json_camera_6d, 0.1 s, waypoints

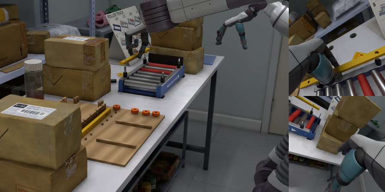R 433 -260 2068, -3 94 35, -80 -23 55, 119, tips 21 -14 152, 30 130 154, 6 130 155. L -42 -196 1937, -6 94 35, 97 14 -21, 5, tips 22 -39 153, 24 -74 155, 9 -55 79. Base. Camera 617, 3 -94 -34
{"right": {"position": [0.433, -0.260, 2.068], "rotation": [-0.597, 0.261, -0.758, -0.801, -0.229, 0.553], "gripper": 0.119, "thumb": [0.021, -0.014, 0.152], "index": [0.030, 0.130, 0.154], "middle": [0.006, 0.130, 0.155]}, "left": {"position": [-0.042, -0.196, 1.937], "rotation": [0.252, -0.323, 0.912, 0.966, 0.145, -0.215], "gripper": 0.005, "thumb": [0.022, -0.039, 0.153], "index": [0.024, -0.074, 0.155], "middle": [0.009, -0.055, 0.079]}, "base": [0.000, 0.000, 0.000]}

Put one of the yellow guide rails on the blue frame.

{"right": {"position": [0.434, -0.260, 2.067], "rotation": [-0.594, 0.263, -0.760, -0.804, -0.230, 0.549], "gripper": 0.119, "thumb": [0.021, -0.014, 0.152], "index": [0.030, 0.130, 0.154], "middle": [0.006, 0.130, 0.155]}, "left": {"position": [-0.042, -0.183, 1.939], "rotation": [0.252, -0.324, 0.912, 0.966, 0.146, -0.215], "gripper": 0.000, "thumb": [0.023, -0.048, 0.151], "index": [0.026, -0.065, 0.152], "middle": [0.009, -0.055, 0.079]}, "base": [0.000, 0.000, 0.000]}
